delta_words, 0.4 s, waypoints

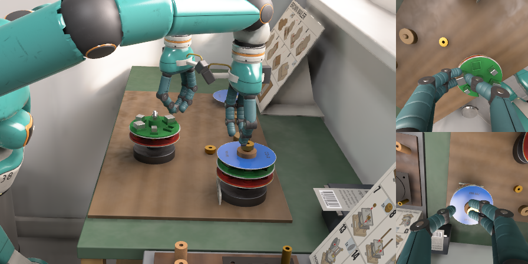R 102 402 857, 0 100 0, -22 0 98, 23, tips 0 -20 146, 12 20 146, -12 19 146. L -29 435 1059, 1 100 5, -69 4 -72, 7, tips 0 13 145, 12 -8 145, -12 -14 146. Base. Camera 567, 2 43 90, 100 -5 0

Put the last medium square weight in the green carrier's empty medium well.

R right 0 open 1t500500500i500500501m500500500 L left 10 down 14 near 35 cw 10 close 7t500497499i500499500m500505498 B500500500
